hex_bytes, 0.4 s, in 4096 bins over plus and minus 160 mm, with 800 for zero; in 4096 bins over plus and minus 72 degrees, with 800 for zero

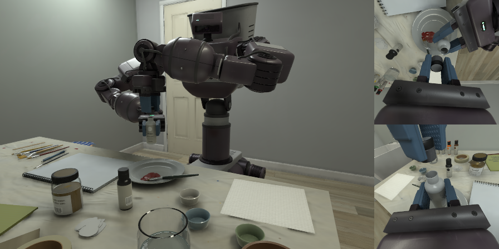R -124 170 735, 9 10 -99, -100 0 -9, 33. L -120 94 715, 0 100 -1, 65 0 76, 24. Camera 318, 0 20 98, 100 1 0

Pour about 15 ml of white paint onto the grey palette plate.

7E67E67FE808808857BC95F46BC8F27FF804C53FFF
